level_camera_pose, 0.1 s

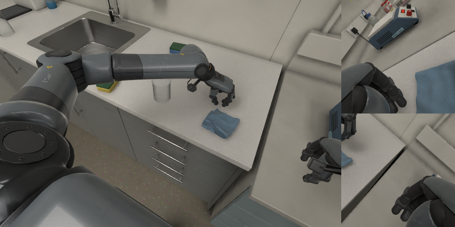R 333 416 160, 0 100 0, 47 0 88, 36, tips 17 20 123, 26 73 125, 6 73 124, -13 41 67. L 190 509 456, 12 99 5, -98 11 14, 12, tips 16 -33 124, 25 -62 125, 6 -62 125, -13 -40 66. Camera 555, 0 79 62, 100 0 0
R583604290500600500547500588036t500500500i500500500m500500500r500500500 L548627364512599505402511514012t500500500i500500500m500500500r500500500

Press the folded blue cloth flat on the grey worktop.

R583604290500600500547500588037 L546628363507599508400507500008t500498499i500502499m500502499
